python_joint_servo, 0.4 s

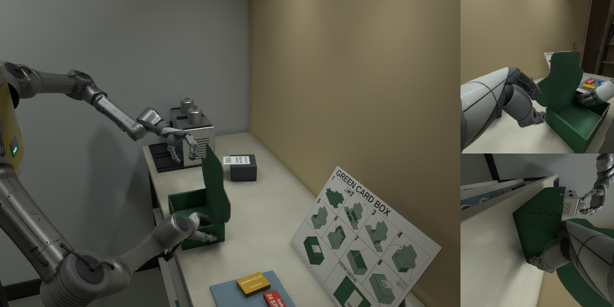R joints 29 43 -65 94 5 -14 -18, 653 -126 852, 78 2 -62, -2 100 0, 5, tips 17 44 133, 24 65 134, 6 64 134, -11 64 131. L joints 42 66 -73 104 28 3 76, 633 182 1000, 4 -67 -74, -88 33 -34, 36, tips 14 -24 134, 25 -77 135, 6 -77 136, -11 -78 131. Torso joints 839. Base. Camera 376 -1119 1651, 29 85 -43, 95 -32 -1
right.servo_j([0.511, 0.749, -1.137, 1.640, 0.083, -0.253, -0.310])
right.gripper.move(0.005)
right.move_thumb(0.017, 0.044, 0.133)
right.move_index(0.024, 0.065, 0.134)
right.move_middle(0.006, 0.064, 0.134)
right.move_ring(-0.011, 0.064, 0.131)
left.servo_j([0.737, 1.147, -1.267, 1.812, 0.492, 0.048, 1.334])
left.gripper.move(0.036)
left.move_thumb(0.014, -0.024, 0.134)
left.move_index(0.025, -0.077, 0.135)
left.move_middle(0.006, -0.077, 0.136)
left.move_ring(-0.011, -0.078, 0.131)
torso.move(0.839)
base.move(0.000, 0.000, 0.000)

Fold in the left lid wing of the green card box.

right.servo_j([0.471, 0.715, -1.098, 1.595, 0.031, -0.208, -0.342])
right.gripper.move(0.000)
right.move_thumb(0.018, 0.060, 0.127)
right.move_index(0.024, 0.064, 0.133)
right.move_middle(0.006, 0.061, 0.133)
right.move_ring(-0.011, 0.063, 0.130)
left.servo_j([0.754, 1.135, -1.291, 1.767, 0.653, 0.112, 1.484])
left.move_middle(0.006, -0.077, 0.135)
torso.move(0.838)
